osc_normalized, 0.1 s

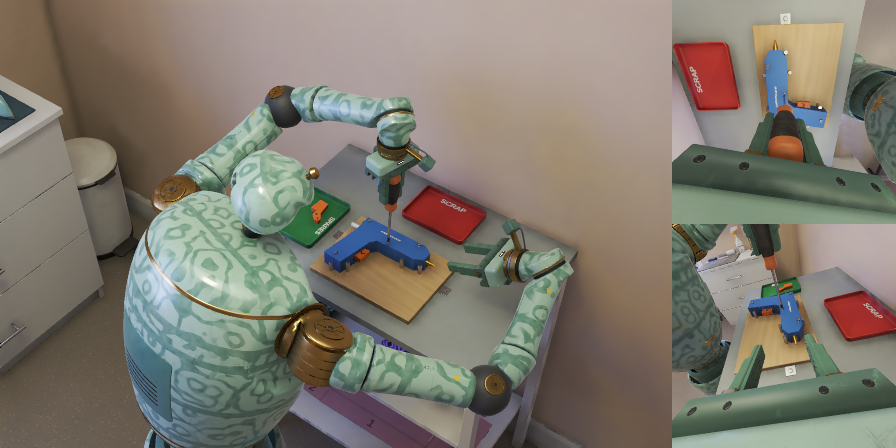R 568 -163 119, -25 88 -41, 96 27 -1, 56. L 518 18 198, -1 0 -100, -100 -2 1, 29. Base. Camera -445 -1040 1514, 43 56 -70, 79 -61 0

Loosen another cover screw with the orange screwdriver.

[0.000, 0.000, 0.000, 0.000, 0.000, 0.000, -0.02, -0.004, 0.001, 0.001, 0.004, 0.002, 0.345, 1.00, 0.000, 0.000, 0.000]
